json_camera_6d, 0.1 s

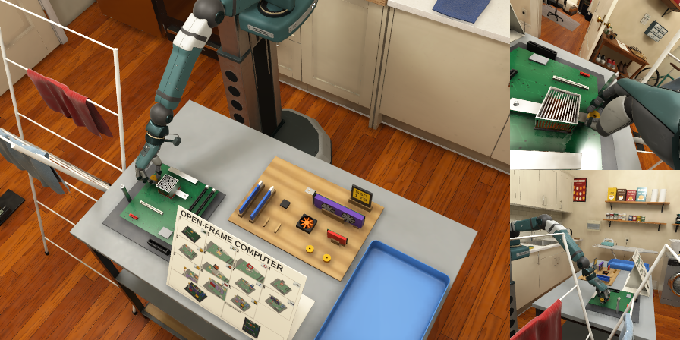R -344 27 1843, 21 69 69, -81 52 -27, 12, tips 14 35 123, 23 59 125, 2 67 125. Base. Camera 1547, -9 -57 -82
{"arm": {"position": [-0.344, 0.027, 1.843], "rotation": [0.548, 0.504, -0.667, -0.810, 0.518, -0.275], "gripper": 0.012, "thumb": [0.014, 0.035, 0.123], "index": [0.023, 0.059, 0.125], "middle": [0.002, 0.067, 0.125]}, "base": [0.000, 0.000, 0.000]}

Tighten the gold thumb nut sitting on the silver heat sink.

{"arm": {"position": [-0.346, 0.024, 1.845], "rotation": [0.489, 0.501, -0.714, -0.843, 0.483, -0.238], "gripper": 0.000, "thumb": [0.023, 0.073, 0.102], "index": [0.020, 0.041, 0.117], "middle": [0.005, 0.042, 0.113]}, "base": [0.000, 0.000, 0.000]}
